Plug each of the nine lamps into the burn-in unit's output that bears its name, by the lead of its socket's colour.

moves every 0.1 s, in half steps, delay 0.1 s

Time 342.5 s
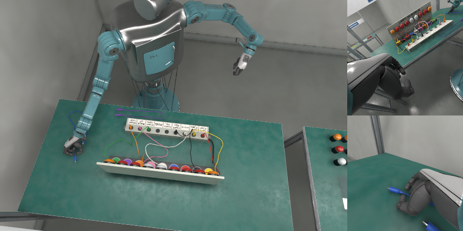C565 R369820326512580441402499480009t518530606i518565607m506543574e405777431 L610772455474597504516500599010t518471606i518436607m507456575e597734538

hold
Rt499505500i500496500
R500510502
hold
R500510502i500496501
Ri500496501
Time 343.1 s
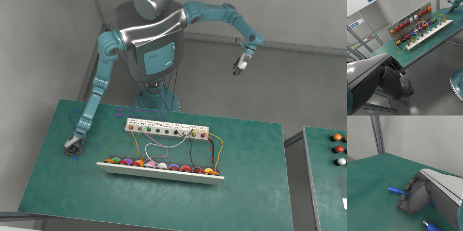C565 R369820326512580440402500480003t518534606i518561607m506543574e405777431 L610772455474597504516500599010t518471606i518436607m507456575e597734538

Ri500496501
Rt499502500i500495500
Rt500503500
Ri501495500
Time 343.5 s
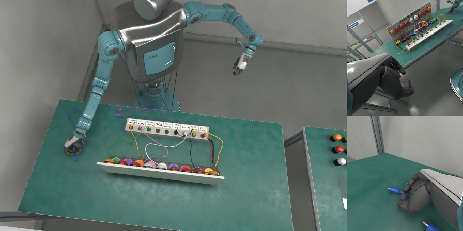C565 R369820326511580440402499480000t518535606i519557607m506543574e405777431 L610772455474597504516500599010t518471606i518436607m507456575e597734538

Rt499503500i500496500
Ri500496500
Rt499498500i500500501
Rt500509495i502491495m500500499
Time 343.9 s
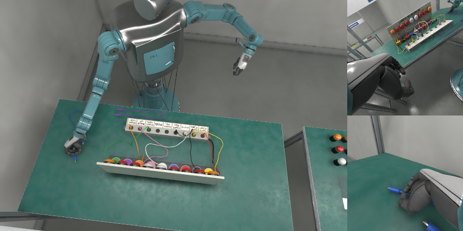C565 R369820326512579440402500480000t518537606i519554608m506543574e405777431 L610772455474597504516500599010t518471606i518436607m507456575e597734538

Rt502518488i504483488m500500497
Rt503524483i505478482
Ri504480484m500500497
Rt503522486m500500497
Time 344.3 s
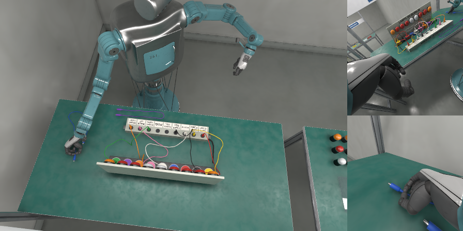C565 R370821326512580441402500480000t519539604i520550605m506543571e405777431 L610772455474597504516500599010t518471606i518436607m507456575e597734538

Rt503522485m500500497
Ri505481485m500500497
Rt503523484i505480484m500500497
Rm500500497
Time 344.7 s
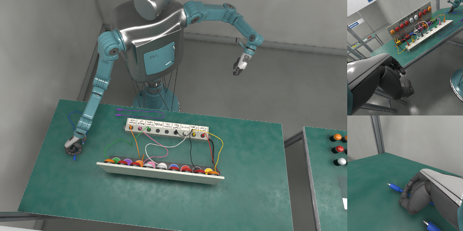C565 R370820326512580441402500480000t518540605i520550606m507543567e405777431 L610772455474597504516500599010t518471606i518436607m507456575e597734538

Rm500500497
R498498502504498499500t503524483m500500497
R500478502506492501500i505479483m500501498
R502452500513482504500e450480506
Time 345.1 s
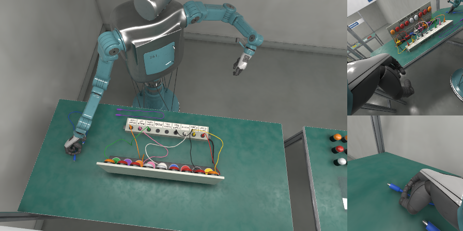C565 R370819327513581443402500478000t518540606i519550607m507544564e404776431 L610772454474597504516500599010t518471606i518436607m507456575e597734538

R506432497524468508500t503521485i505481485m500501499
R511424496531456513500t503520486i505482486m500501499
R517422495533448517500t503522484i505480484
R522422496534446519500t504524481i506478481
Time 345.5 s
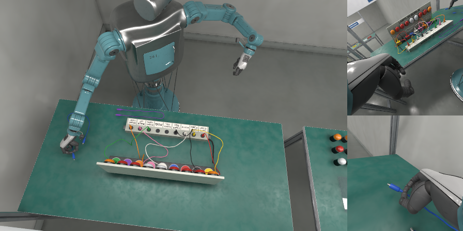C565 R372804327518592464412499452000t518540606i519550607m507545563e388767430 L610772454474597504516500599010t518471606i518436607m507456575e597734538

R526422496534448521500
R530426495531448525500
R534430496529448528500e451430460
R542438499525448530500e459432460
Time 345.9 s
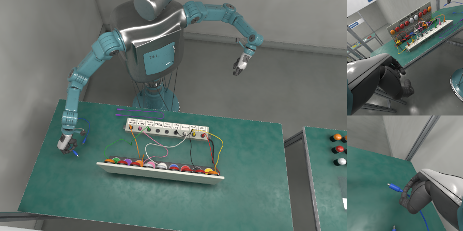C565 R378789327509599492437499423000t518540606i519550607m507545562e376753422 L610772454474597504516500599010t518471606i518436607m507456575e597734538

R553444499523448530500
R563454501520448533500
R571464502516448534500
R576474503512448536500t503523483i505479482
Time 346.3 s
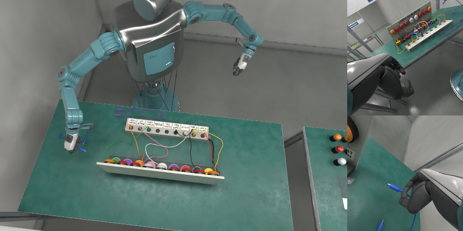C565 R389780328485599505470501405000t518540606i519550607m507545562e371741414 L610772454474597504516500599010t518471606i518436607m507456575e597734538

R582482504510448537500
R587490508508448535500t503521485i505481484
R589496509504448536500t503523482i505479482
R589498513500450535500t504524481i506478481
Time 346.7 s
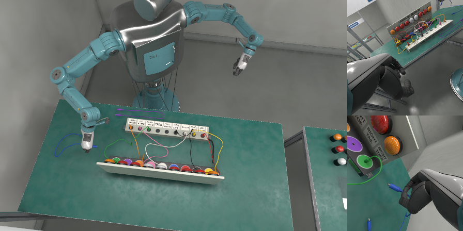C565 R406777329457590500507503400000t518540606i519550608m507545562e371730404 L610772454474597504516500599010t518471606i518436607m507456575e597734538

R590500517498450535500
R595502522496450533500t503523483i505479482
R602504527493450532500t502520486i504482486m500500499
R607502532489450530500t502516490i504485489m500501498
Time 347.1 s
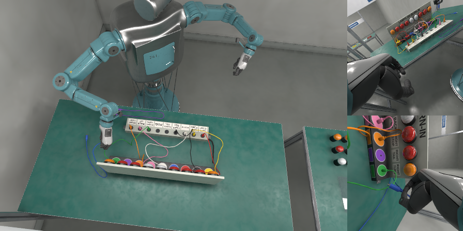C565 R425776333440577478541506409000t518540606i519550608m507545562e378736397 L610772454474597504516500599010t518471606i518436607m507456575e597734538

R610500538487452529500t501512493i502488492
R611500546488456524500m499500500
R614502552488460522500i503488491m500499501
R615502557489464518500t501514491
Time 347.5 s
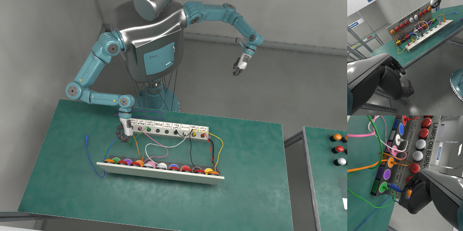C565 R451776342439560449569509428000t518539607i519551609m506545562e391749394 L610772454474597504516500599010t518471606i518436607m507456575e597734538

R618500561490470514500
R618500563492476512500m500500501
R620500563493480509500
R618508563495486507500e616540503
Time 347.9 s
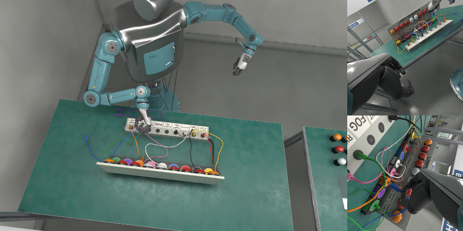C565 R473775353444553436579511439000t518539607i519551608m507545562e412762393 L610772454474597504516500599010t518471606i518436607m507456575e597734538

R614518562497490505500
R589540548t502515490i503486490
R547572526500498502500t502515491
R512580508
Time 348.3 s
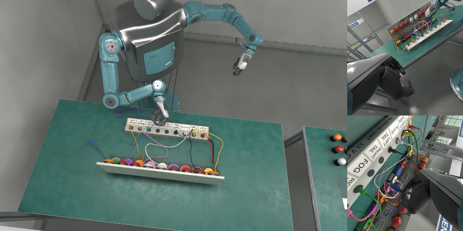C565 R492783363445550433581512442000t518539607i519551608m506545562e429768397 L610772454474597504516500599010t518471606i518436607m507456575e597734538

R498564500t502517488i503484488
R498538498t503520486i504482486
R500522500t502516489i503485489m500500499
R500510500t501514491i502488491
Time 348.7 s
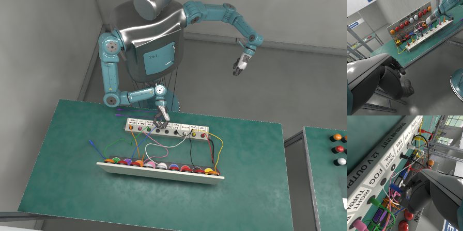C565 R492793363445550433581512442000t518539607i519551608m506545562e428770400 L610772454474597504516500599010t518471606i518436607m507456575e597734538

hold
R500500500m500500501
hold
hold
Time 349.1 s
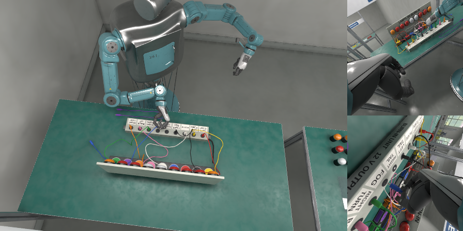C565 R492793363445550433581512442000t518539607i520551608m506545563e427770400 L610772454474597504516500599010t518471606i518436607m507456575e597734538

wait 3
R500502500488500502500
R500504500479498506500
R500506502473498507500
R502506502473500507500
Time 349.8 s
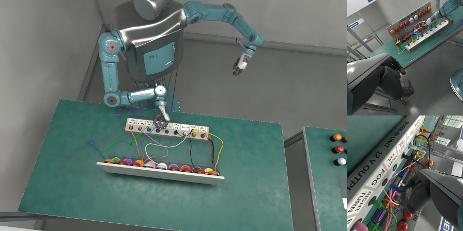C565 R491794363444542428581508442000t518539607i520551608m506545563e428770401 L610772454474597504516500599010t518471606i518436607m507456575e597734538

R502506502475502506500e512502500
R500504500479500506500
R500502500485500505500t502515491i503486490
R500502500t501514492i502487491e502508514
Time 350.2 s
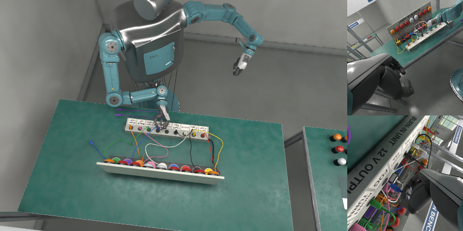C565 R492794363443527422581502441000t518539607i520551608m506545563e430771401 L610772454474597504516500599010t518471606i518436607m507456575e597734538

hold
R500500500498500500500
R500500500498500500500
hold
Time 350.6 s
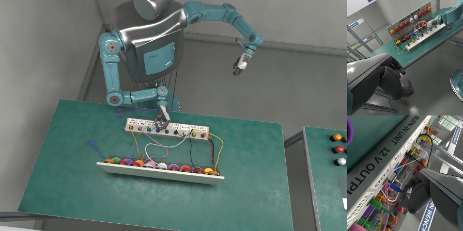C565 R492794363442524422581501441000t518539608i519551609m506545563e430772403 L610772454474597504516500599010t518471606i518436607m507456575e597734538

hold
R500504500502500502500
R500506500
R500508500
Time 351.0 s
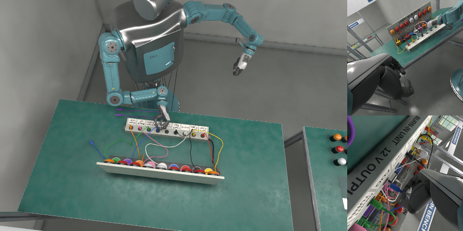C565 R492795363442524422580502441000t518539608i519551609m506545563e430772403 L610772454474597504516500599010t518471606i518436607m507456575e597734538

R500510500
R500512500
R500512502
R500512502
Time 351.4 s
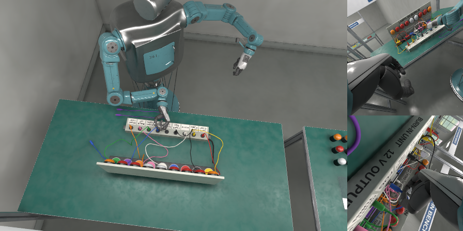C565 R492797363442524422580502441000t518539608i519551609m506545563e430772404 L610772454474597504516500599010t518471606i518436607m507456575e597734538

R500514500t502516489i503485489
R500518500t503519487i504483486
R498520500t503521485i504481484
R498524502502500502500t503523483i505480482
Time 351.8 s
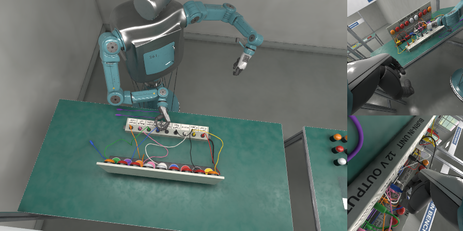C565 R492798363442524422580501441000t518539607i519551608m506545563e430772404 L610772455474597504516500599010t518471606i518436607m507456575e597734538

R496528501t504525481i506478480
R498526500t504526480i506477479
R498528502
R498530502
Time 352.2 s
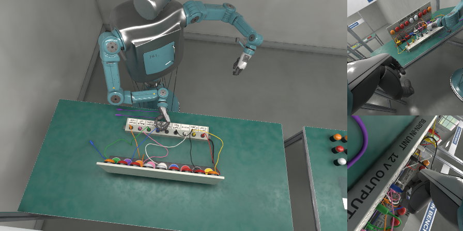C565 R492799363442524422580501440000t518539607i519551608m506545563e431773405 L610772455474597504516500599010t518471606i518436607m507456575e597734538

hold
hold
R498514500502500502500t504523482i505480482m500500501 L490504477500498502500
R498502500500500500500t502512491i502492491m500500502 L476508453501496504500
R498500500t500497498i499507498m500500506 L459510426501490506500
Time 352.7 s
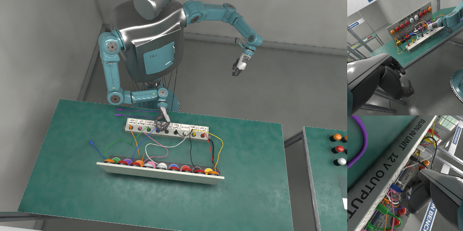C565 R492799363442525422580500441000t518539607i520552608m507545564e430773405 L607773449472596504514500599010t518471606i518436607m507456575e598734536

R500500502t500490500i498513500m500499506 L446514408502482510500
R513494518t500488501i498514501m500500506 L435518395500476514500
R526478532500500500500t500491501i499509501 L431520390499474518500
R529448538513496492500t500497500i500502500m500500502e512510522 L428518387497472519500
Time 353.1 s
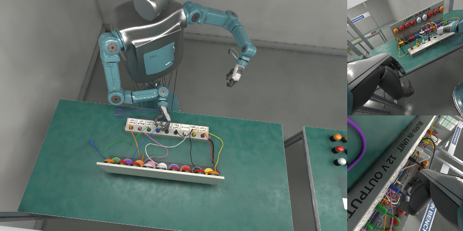C565 R494797366442525422580501441011t518529607i518565608m507545571e432774406 L595776430464593500500500600010t518471606i518436607m507456575e600742523

R524416532525490481500m500499504e495514527 L428518387497472519500e475572411
R504398513536486476500t500501500e483504509 L428518387497472519500
R485398494542484473500 L430520386497470519500
R457422473546484472500 L430522386495470519500
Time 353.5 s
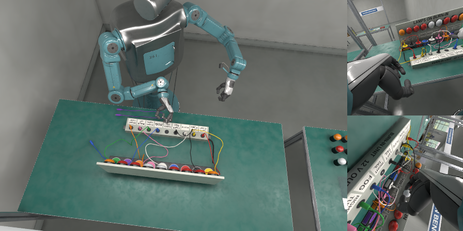C565 R496779370455552427586501448010t518529607i518565608m507544574e430774408 L580780406452587491481499598010t518471606i518436607m507456575e594755505

R434454457548486472500 L431520390495472517500
R422480444550486473500 L436518399494476513500
R419494439553488475500 L444516412496482511500
R419498439553488475500e383438477 L458514434495486509500
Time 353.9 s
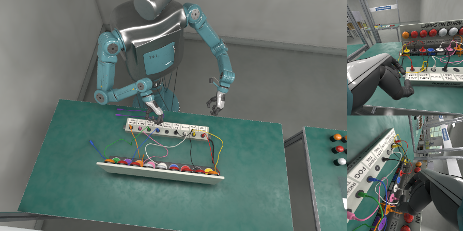C565 R482774360475582448591501458010t518529607i518565608m507544574e410768402 L566783385446582480465499594010t518471606i518436607m507456575e585763488

R416498445555490476500e390432486 L472510454497490505500
R406496461555492476500e401438505 L486506476
R399494479555494476500e416450520
R395494492555496476500e431460526
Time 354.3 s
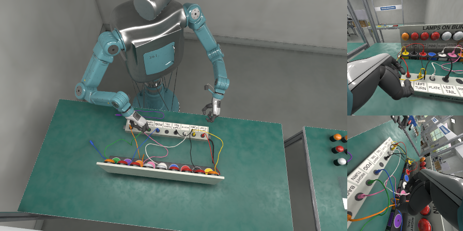C565 R463774352492598482593501464010t518529607i518565608m507544574e389755403 L562784378445580477461500592010t518471606i518436607m507456575e581765483

R394492500553496479500e450470527 L500500502
R401492503548498482500e465480522
R412494505538498485500
R432496504529498491500
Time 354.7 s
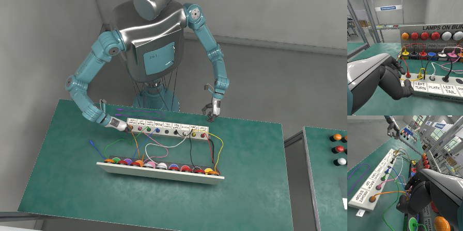C565 R441772354507598518594499466010t518529607i518565608m507544574e380750408 L562784379445580477461500592010t518471606i518436607m507456575e581765483

R452498504519498495500
R474498502510500498500
L500500500
hold
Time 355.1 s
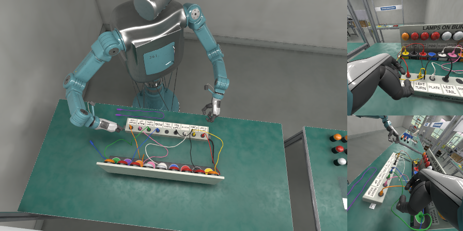C565 R436772354509597524594500466010t518529607i518565608m507544574e379749408 L563784379445580477461500592010t518471606i518436607m507456575e581765483

hold
hold
hold
B500500496
B501500489
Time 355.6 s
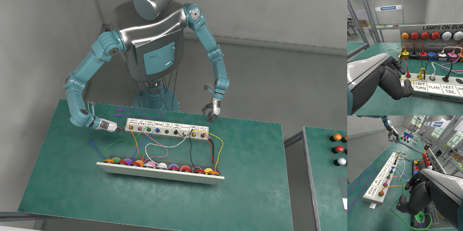C565 R436772355508597524594500466010t518529607i518565608m507544574e379749409 L562784378445580477461500592010t518471606i518436607m507456575e581765483

B502500480
B503500472
B504500464
B505500457
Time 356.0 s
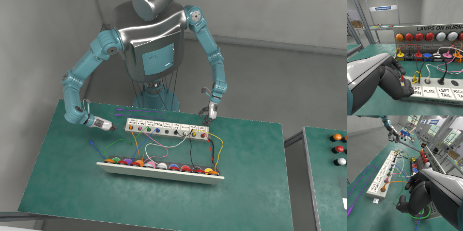C565 R424772358511597523590500457010t518529607i518565608m507544574e374749416 L552784369443580482471500596010t518471606i518436607m507456575e581765473

B506500451
B506500445
B506500438
B507500433
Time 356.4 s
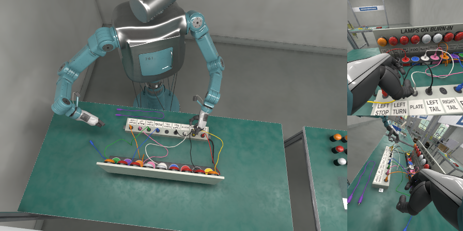C565 R407772365514597521583500444010t518529607i518565608m507544574e365749432 L535784357441580491485500599010t518471606i518436607m507456575e579765454

B508500429
B508500425
B508500422
B509500420
